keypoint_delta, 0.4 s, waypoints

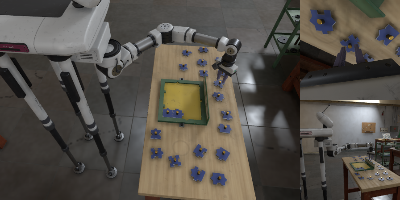R 404 870 845, 0 100 0, -65 0 76, 26. Base. Camera 916, 0 78 62, 100 0 0

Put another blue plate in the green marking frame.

R500522499483501521517501482 B500500500
